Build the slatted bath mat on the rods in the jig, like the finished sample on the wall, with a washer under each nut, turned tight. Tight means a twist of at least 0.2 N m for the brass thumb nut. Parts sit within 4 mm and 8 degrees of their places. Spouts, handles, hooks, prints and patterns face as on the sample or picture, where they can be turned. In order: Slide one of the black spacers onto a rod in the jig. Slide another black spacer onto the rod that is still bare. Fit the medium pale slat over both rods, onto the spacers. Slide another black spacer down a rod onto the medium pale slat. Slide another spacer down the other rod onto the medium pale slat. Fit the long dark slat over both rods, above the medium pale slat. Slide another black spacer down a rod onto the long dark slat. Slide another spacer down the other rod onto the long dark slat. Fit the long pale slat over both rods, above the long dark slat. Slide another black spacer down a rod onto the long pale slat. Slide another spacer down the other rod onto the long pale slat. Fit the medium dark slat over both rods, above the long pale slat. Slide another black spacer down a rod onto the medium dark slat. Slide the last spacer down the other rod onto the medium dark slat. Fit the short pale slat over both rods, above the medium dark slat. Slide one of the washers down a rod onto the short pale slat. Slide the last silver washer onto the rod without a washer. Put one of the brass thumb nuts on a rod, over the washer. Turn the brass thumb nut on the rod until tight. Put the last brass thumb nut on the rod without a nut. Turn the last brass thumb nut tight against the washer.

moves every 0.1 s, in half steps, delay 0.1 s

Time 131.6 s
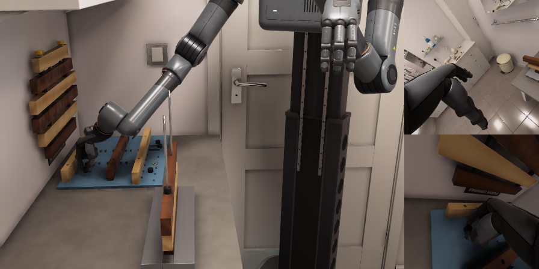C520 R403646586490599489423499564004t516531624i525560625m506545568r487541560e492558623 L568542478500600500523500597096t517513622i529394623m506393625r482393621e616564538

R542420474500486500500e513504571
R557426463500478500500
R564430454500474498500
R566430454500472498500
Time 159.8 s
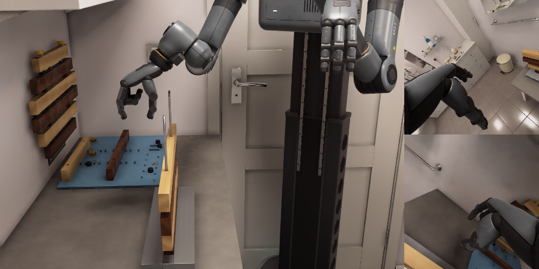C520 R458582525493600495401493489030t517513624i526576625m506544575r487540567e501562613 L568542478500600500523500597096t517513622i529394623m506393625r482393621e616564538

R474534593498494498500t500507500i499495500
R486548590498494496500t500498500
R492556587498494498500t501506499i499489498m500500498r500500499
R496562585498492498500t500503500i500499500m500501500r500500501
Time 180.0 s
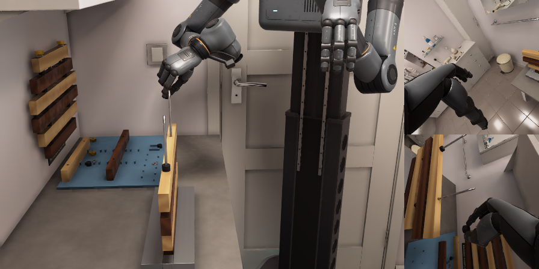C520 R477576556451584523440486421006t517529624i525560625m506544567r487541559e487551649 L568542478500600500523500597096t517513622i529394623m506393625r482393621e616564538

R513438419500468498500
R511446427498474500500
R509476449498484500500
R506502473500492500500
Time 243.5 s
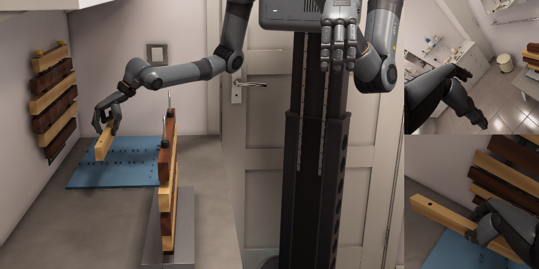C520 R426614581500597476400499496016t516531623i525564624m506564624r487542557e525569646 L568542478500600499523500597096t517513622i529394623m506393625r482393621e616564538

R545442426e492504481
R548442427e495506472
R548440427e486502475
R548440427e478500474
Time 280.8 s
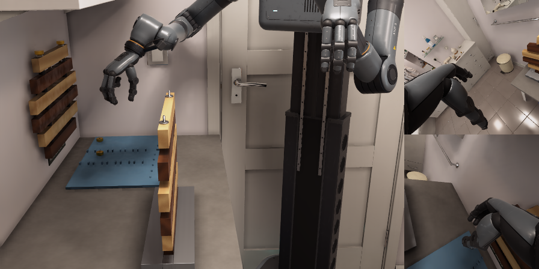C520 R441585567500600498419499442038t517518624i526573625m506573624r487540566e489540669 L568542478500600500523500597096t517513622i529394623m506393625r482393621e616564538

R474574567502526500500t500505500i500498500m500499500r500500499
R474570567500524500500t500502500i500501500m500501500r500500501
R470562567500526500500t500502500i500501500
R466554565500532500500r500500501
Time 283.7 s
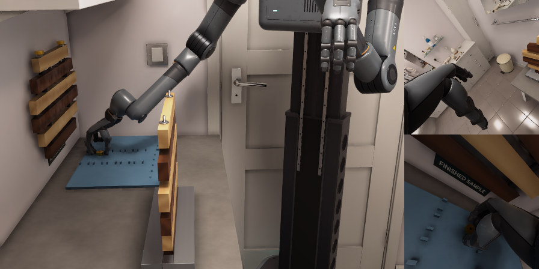C520 R403651631500600500402500522036t517520624i526573625m506573625r487540567e500558655 L568542478500600500523500597096t517513622i529394623m506393625r482393621e616564538

Rt500503500i500497500m500497500
R500500500t500505500i500495500m500495500
R500500500500500498500t500505500i499495500m500495500
Rt500505500i499495500m500495500
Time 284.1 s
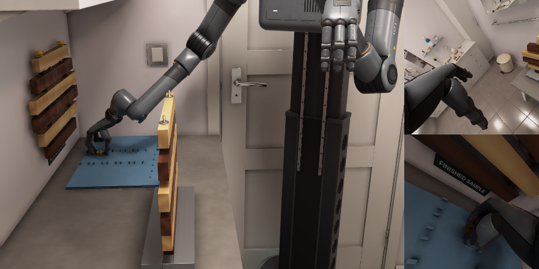C520 R404651632499600500402500522031t517523624i526570625m506571625r487540567e501558655 L568542478500600500523500597096t517513622i529394623m506393625r482393621e616564538

Rt500504500i499495500m500495500
R500500500t500504500i499494500m500495500
Rt500499500i500499500m500495500
Rm500495500
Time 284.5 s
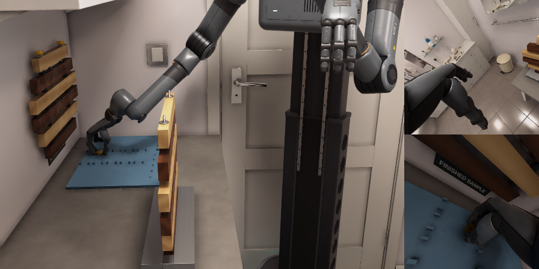C520 R404651631500600500402500522021t517527624i525565625m506564625r487540567e500558655 L568542478500600500523500597096t517513622i529394623m506393625r482393621e616564538

Rt500503499i500497499m500500499
Rt500508499i500495499m500500499r500500498
Rt500507499r500500497
Ri500497499r500500497
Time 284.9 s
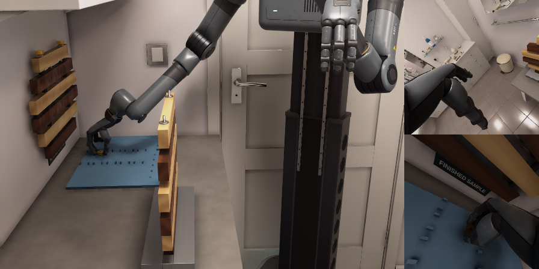C520 R404651631500600500402500522020t516526624i525564625m506563624r487540567e500558655 L568542478500600500523500597096t517513622i529394623m506393625r482393621e616564538

Rt501505499r500500497
Rr500500497
Rr500501498
R500496500
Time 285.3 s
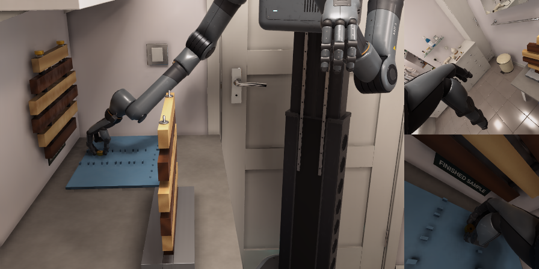C520 R404651631500600500402500522020t516527624i525564625m506563624r487540563e500558655 L568542478500600500523500597096t517513622i529394623m506393625r482393621e616564538

R500482500
R502464498
R507442487500498500500t501505499i500496499m500498499r500500499
R516426474500494500500
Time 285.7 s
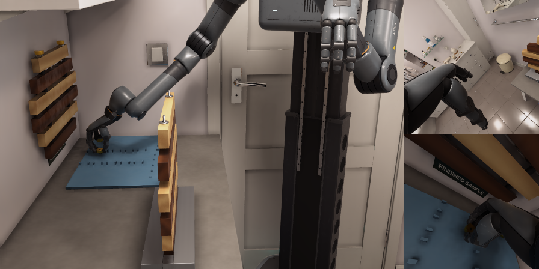C520 R404648631500600499402501522020t516527624i525564625m506563624r487541562e501557658 L568542478500600500523500597096t517513622i529394623m506393625r482393621e616564538

R530428451500490500500i500495499
R540436432500484500500t501506499r500500499e511486531
R543442422500482500500m500498500e504486524
R543446422500482500500
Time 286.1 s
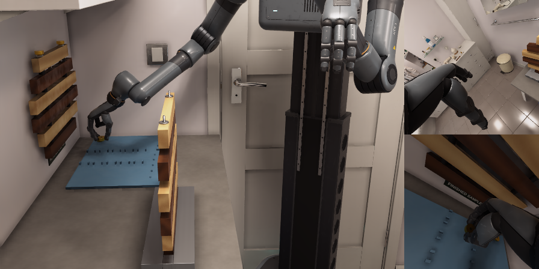C520 R410632621500600499401500514020t517527624i525564625m506563624r487541561e505554667 L568542478500600500523500597096t517513622i529394623m506393625r482393621e616564538

R541448420500482498500
R541448418500482498500
R538448416500480500500
R538450416500478500500
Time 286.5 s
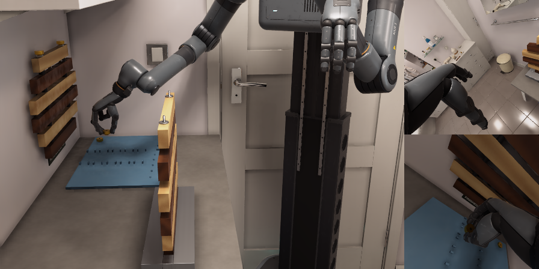C520 R420620603500600500400500500019t517527624i525564625m506563625r487541560e505553669 L568542478500600500523500597096t517513622i529394623m506393625r482393621e616564538

R538450416500474498500e477492490
R536450416500472498500e473490488
R536452414500472500500e472494482
R536454414500472500500
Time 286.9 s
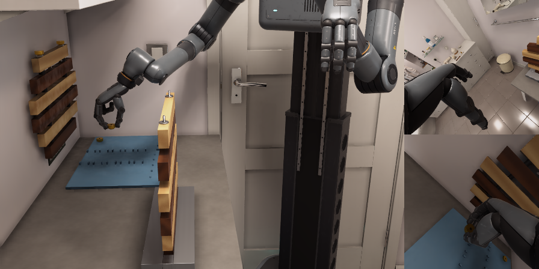C520 R428609585500600500402501481019t517527624i525564625m506563625r487541560e501552666 L568542478500600500523500597096t517513622i529394623m506393625r482393621e616564538

R536454414500472498500
R536452412498472498500
R536454412498472500500
R538454412500472500500
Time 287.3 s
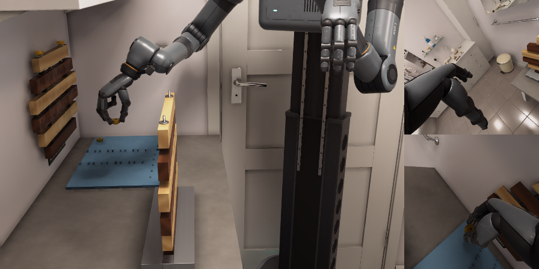C520 R437599566501600500408501461019t517527624i525564625m506563625r487541560e494551659 L568542478500600500523500597096t517513622i529394623m506393625r482393621e616564538

R538454412500472500500
R538456412500472498500
R540458414500472498500
R540458414500472500500e470492440
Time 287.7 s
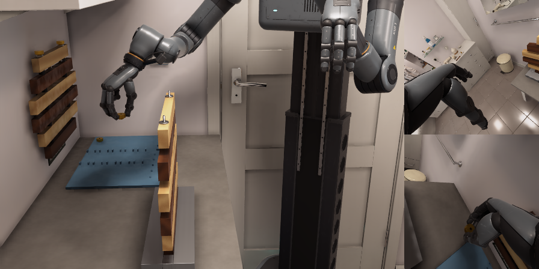C520 R445589546500600501419501442019t517527624i525564625m506563625r487541560e488551648 L568542478500600499523500597096t517513622i529394623m506393625r482393621e616564538

R542458414498474500500e474490436
R542458414498476500500
R544460414500476500500
R544462412500476500500
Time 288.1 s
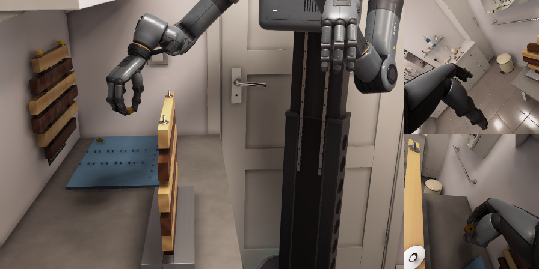C520 R454580527500600501432501427019t517527624i525564625m506563625r487541560e482550633 L568542478500600499523500597096t517513622i529394623m506393625r482393621e616564538

R546462413498478498500
R548462413498478498500
R548464413500478500500
R548466415500478500500
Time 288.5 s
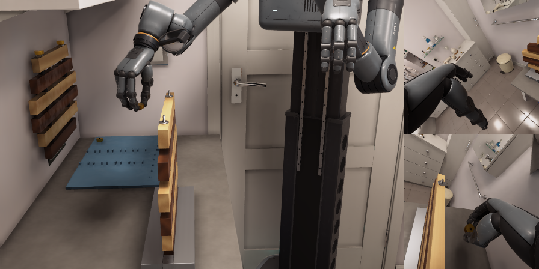C520 R464572508500600501446501416019t517527624i525564625m506563625r487541560e481547616 L568542478500600499523500597096t517513622i529394623m506393625r482393621e616564538

R548466415498480500500
R548466415498482500500
R549470417498482500500
R543476426498484500500
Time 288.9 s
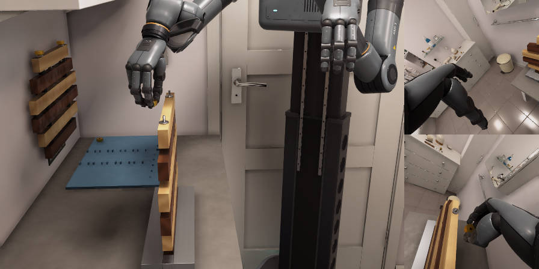C520 R475565489500600501460501408019t517527624i525564625m506563625r487541560e483542597 L568542478500600499523500597096t517513622i529394623m506393625r482393621e616564538

R529496449500490500500
R514512475
R505514491
R500504500498500500500
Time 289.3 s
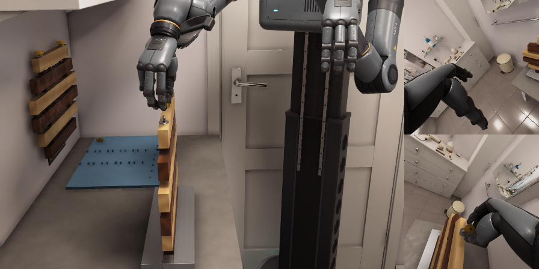C520 R482563477500600502467501405019t517527624i525564625m506563625r487541560e487538587 L568542478500600500523500597096t517513622i529394623m506393625r482393621e616564538

R500500502
R500500500
hold
hold
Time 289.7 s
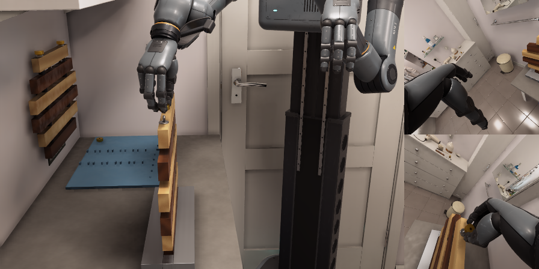C520 R482564476500600501467501405019t517527624i525564625m506563625r487541560e487538587 L568542478500600500523500597096t517513622i529394623m506393625r482393621e616564538

R500506500
R500514500
R500516500
R500514502
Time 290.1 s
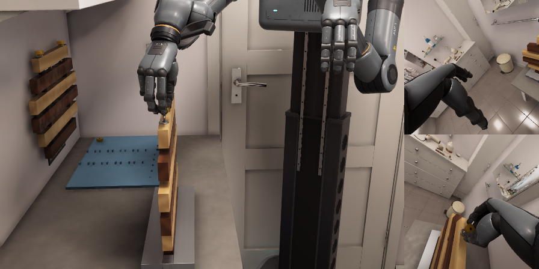C520 R482566476500600501467501405019t517527624i525564625m506563625r487541560e487538587 L568542478500600500523500597096t517513622i529394623m506393625r482393621e616564538

hold
R500502500
R500500500
hold
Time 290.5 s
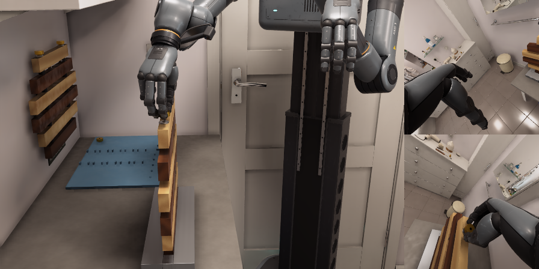C520 R482568476500600501467501405019t517527624i525564625m506563625r487541560e487539587 L568542478500600500523500597096t517513622i529394623m506393625r482393621e616564538

hold
R500502500498498500500
R500506500
R500508502
R500508502
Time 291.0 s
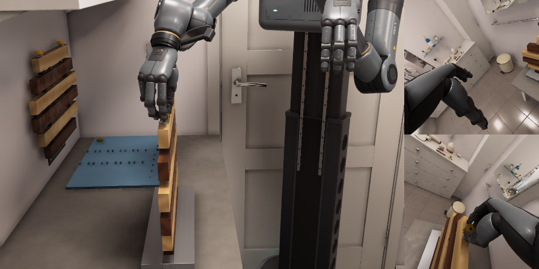C520 R482569476500600500468500405019t517527624i525564625m506563625r487541560e487539588 L568542478500600500523500597096t517513622i529394623m506393625r482393621e616564538

hold
hold
hold
R500502500500526500500t502508498m500498499
R500502500500554498500t502512497i499493498m500496498r500501499
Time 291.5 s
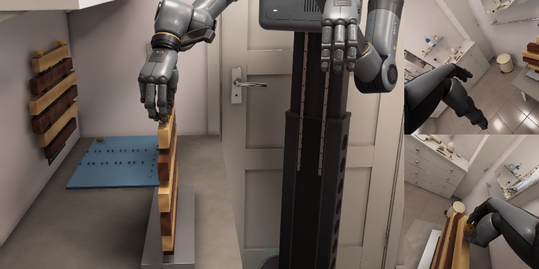C520 R482569476500600500466500406019t517527624i525564625m506563625r487541560e488540588 L568542478500600500523500597096t517513622i529394623m506393625r482393621e616564538

R500502500500578500500t502514497i499492498m500495498r500501498e533504469
R502502500502594500500r500501498
R502502500502600500500r500501498
R502502500502598500500i499491497m500495498e550464433
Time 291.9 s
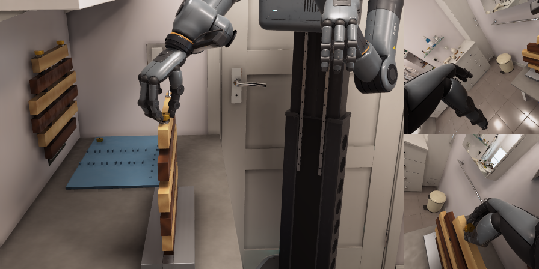C520 R482569476501600500418501443018t516529624i525564625m506563624r487543558e495541581 L568542478500600499523500597096t517513622i529394623m506393625r482393621e616564538

R500502500500586502500
R498502502500566502500
R502502502502536502500
hold
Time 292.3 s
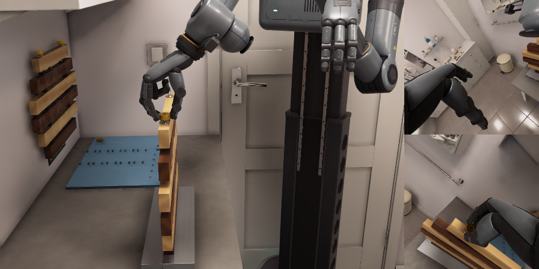C520 R481569476500600499400500497018t516528624i525563625m506562624r486543557e506533569 L568542478500600500523500597096t517513622i529394623m506393625r482393621e616564538

R500502502500502500500
hold
Rt502510498i499494499m500496499r500500499
R500504500t501503499i500498499m500499499r500500499
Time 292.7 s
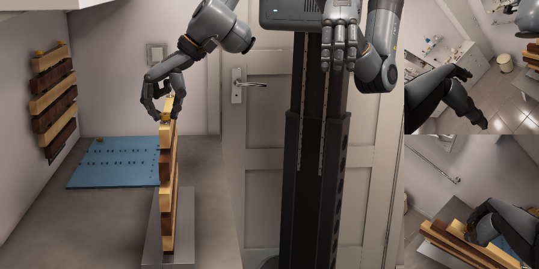C520 R482569476500600499400500500018t516528624i525564625m506562624r486543557e507532567 L568542478500600500523500597096t517513622i529394623m506393625r482393621e616564538

R502504500500492500500t500499500i500501500m500501500r500500501
R502504500500470500500t500499500m500501500r500500501e470516525
R500502500500444500500t500498500i500502500m500502500
R498500500500418498500t500498500i500502500m500503500
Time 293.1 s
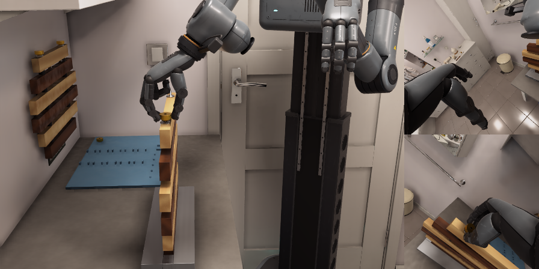C520 R482569476499600500401499484021t517527624i525565625m506564624r486543557e504534569 L568542478500600500523500597096t517513622i529394623m506393625r482393621e616564538

R498498500500400498500t500495500i500505500m500506500r500499501
R498498502500394500500t500497500r500499504e434512568
R500498502498392500500r500499505
R500498500498390500500r500499505
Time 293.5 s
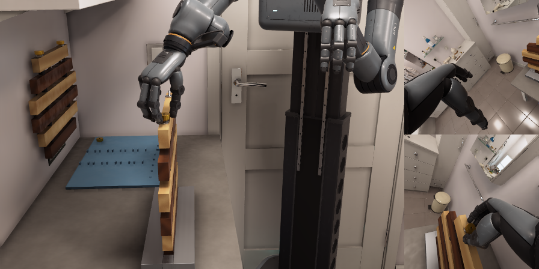C520 R482570476500600501439500421030t516523624i526570625m506570624r487542560e491539583 L568542478500600500523500597096t517513622i529394623m506393625r482393621e616564538

R500498500498394500500t500505500i500496500m500498501r500498506
R498496500498410498500t500507500i499494500m500496500
R498496498500432498500m500495500
R500496498500462498500t500506500i499494500m500494500
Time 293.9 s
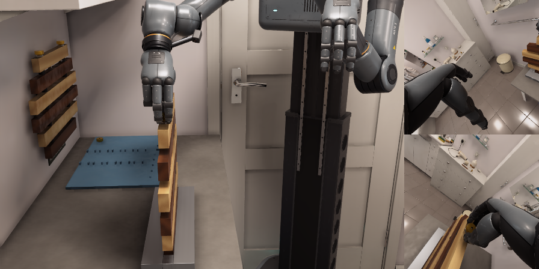C520 R482570477499600500507500400023t517527624i525566625m506567625r487540566e482535590 L568542478500600500523500597096t517513622i529394623m506393625r482393621e616564538

Rt500500499i500499500m500495500
R500498500t500504499i500498500m500499500
R500500500500506500500t501509497i500497498m500498498r500500499
R500500500500530500500t501514496i500494498m500496497r500500497
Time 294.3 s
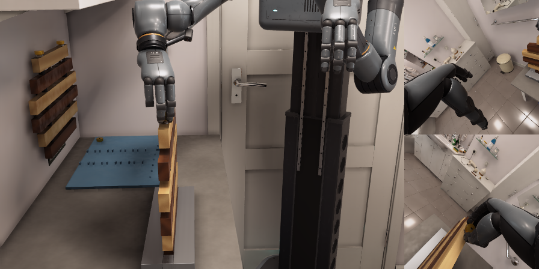C520 R482570477500600500518500402020t517527624i525564625m506565625r487540567e481532589 L568542478500600500523500597096t517513622i529394623m506393625r482393621e616564538

R500498500500556500500t501512497i500496498m500496498
R502498498500580500500r500500497
R502498498500600500500t502512497i500494498m500495498r500500497
R502498498500608500500t502513497m500494498r500500497
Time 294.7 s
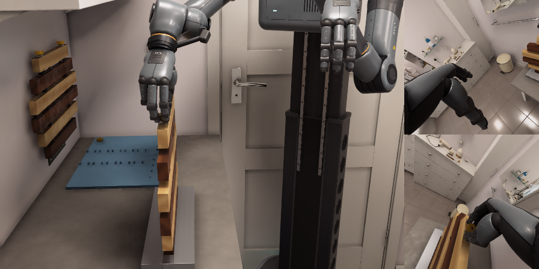C520 R482570477500600500470500405018t516529623i525564624m506565624r487540563e484537589 L568542478500600500523500597096t517513622i529394623m506393625r482393621e616564538

R502500498500608500500r500500497e551502447
R502500500502608502500r500500497
R500500500502606502500
R502500500502590502500i499493499r500501498
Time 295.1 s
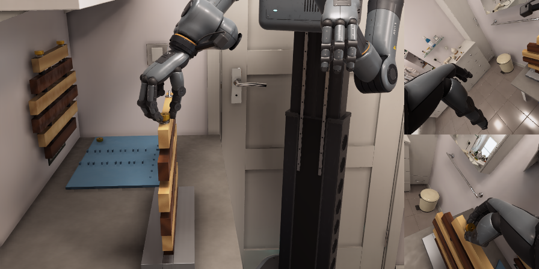C520 R482570476501600499409500458018t516530623i525564624m506565624r487540559e495538579 L568542478500600499523500597096t517513622i529394623m506393625r482393621e616564538

R502500502502570502500t502510498i500495499m500495498
R502500504502538500500t501503499i500498499m500498499r500500501
R500500504502506500500t500499500i500501500m500501500
R498500502500474500500t500499500i500502500
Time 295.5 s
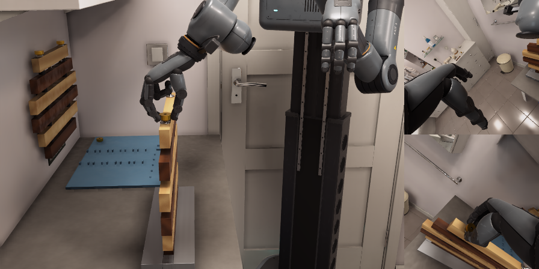C520 R482569476500600500400500498019t516529624i525564624m506565624r487541559e507532567 L568542478500600500523500597096t517513622i529394623m506393625r482393621e616564538

R496500502500444500500t500499500i500502500m500502500
R498500502500418500500t500498500i500502500m500503500e435530562
R500498502500400500500t500496500i500503500m500504500
R500498502500394500500m500502500
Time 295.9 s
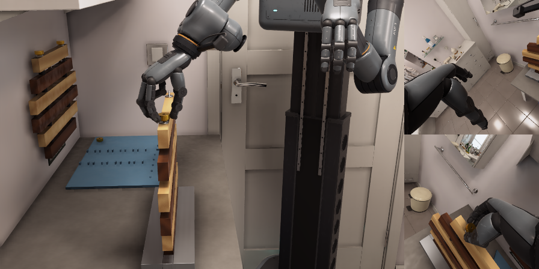C520 R482570476500600500413500452024t516527624i525567625m506568624r487540559e498537576 L568542478500600500523500597096t517513622i529394623m506393625r482393621e616564538

R500498500498392498500r500500502
R500498500498390498500i500501500r500500504e444484547
R498498500498394500500t501504500i500497500m500497500r500500507
R498498500498410498500t501506500i500495500m500495500
